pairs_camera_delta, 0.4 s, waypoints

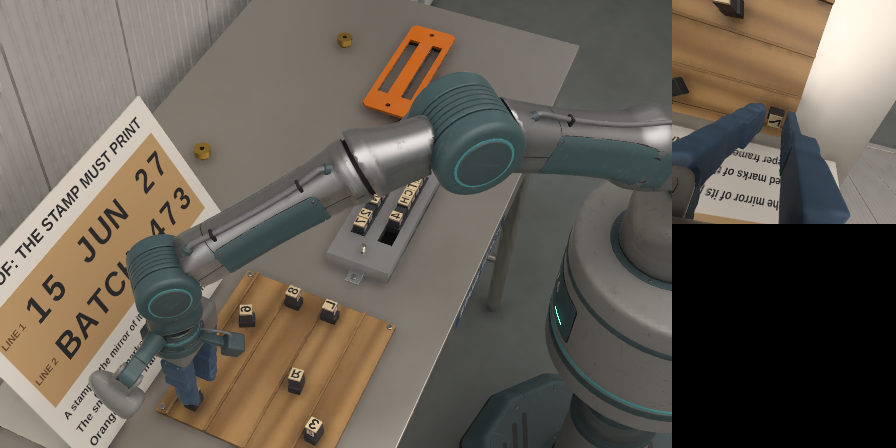R -195 223 1219, 0 65 76, -44 68 -59, 24. Base. Camera 1129, 0 -66 -76

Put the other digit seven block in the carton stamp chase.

position x=+0 y=+3 z=+4 | base forward=+0 left=+0 turn_left=+0.0
